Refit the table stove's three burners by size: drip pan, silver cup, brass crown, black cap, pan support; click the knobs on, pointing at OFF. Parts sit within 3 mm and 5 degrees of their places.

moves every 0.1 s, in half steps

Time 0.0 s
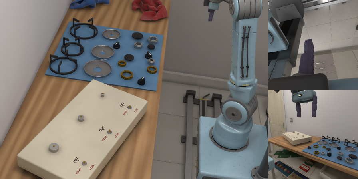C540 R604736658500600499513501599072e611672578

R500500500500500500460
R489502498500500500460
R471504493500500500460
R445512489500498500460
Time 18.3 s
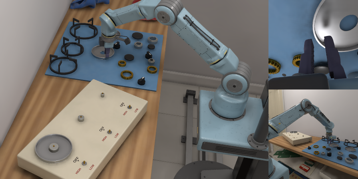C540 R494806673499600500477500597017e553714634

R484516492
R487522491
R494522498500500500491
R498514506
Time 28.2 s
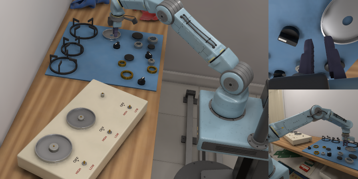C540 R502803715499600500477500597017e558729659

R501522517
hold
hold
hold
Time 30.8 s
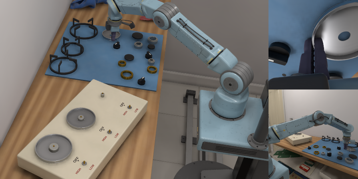C540 R500811717499600500477500597002e556736661

R499472497
R499452480
R497440453
R495440426
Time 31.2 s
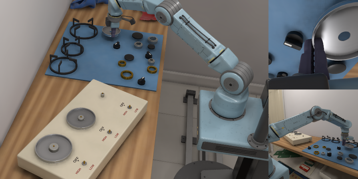C540 R499800710499600500477500597002e556728657

R496450410
R495460400
R495468397
R493474396
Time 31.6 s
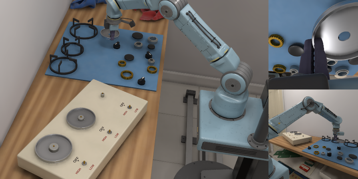C540 R498792689499600500477500597002e558713643

R493476396e506454428
R492478393
R492480393
R494482394
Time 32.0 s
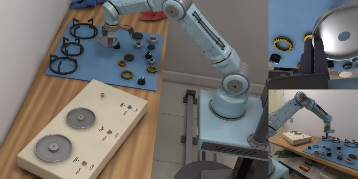C540 R496787666499600500477500597002e560703628

R496486395
R494488394
R493488396
R493488396
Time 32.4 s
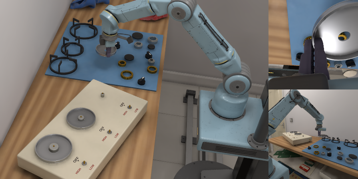C540 R495785642499600500477499597002e562697615

R494490394
R494492391
R492494393
R493496396e505496444
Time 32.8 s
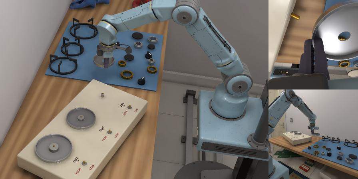C540 R493783619499600500477499597002e564695603

R494498391e504498441
R495500392e504502446
R494502399e502504452
R493504410e501506458
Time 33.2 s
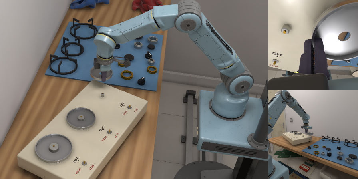C540 R492783596499600501477499597002e565695591

R495506430e498508466
R497506460
R499502483
hold
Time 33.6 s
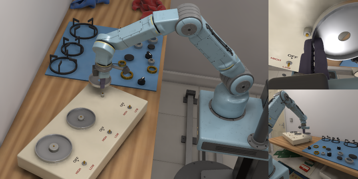C540 R492784589499600500477499597002e565696586

hold
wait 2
R503500488
R508502472
R512504455
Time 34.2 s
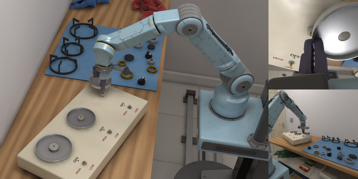C540 R492785586499600500477499597002e565696585

R515508448
R515516448
R513524458
R505532477
